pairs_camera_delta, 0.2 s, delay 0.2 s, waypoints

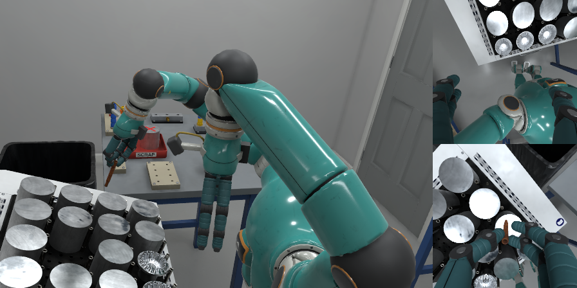R -266 42 1027, -46 78 43, 40 -24 88, 6, tips 0 -9 146, 12 18 146, -12 11 145. L -6 113 660, -12 89 43, 5 -43 90, 126, tips 0 75 145, 12 -74 147, -12 -74 147. Base. Camera 1630, 12 -89 -43

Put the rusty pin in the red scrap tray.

R: position x=-7 y=-22 z=+48 rotation rx=-1.6 ry=+0.4 rz=-0.8 grip=-6 thumb thumb_x=+0 thumb_y=+4 thumb_z=-1 index index_x=+0 index_y=+0 index_z=-1 middle middle_x=+0 middle_y=-6 middle_z=-2 | L: position x=+0 y=+0 z=+0 rotation rx=+0.0 ry=-0.1 rz=+0.0 | base forward=+0 left=-1 turn_left=+0.0
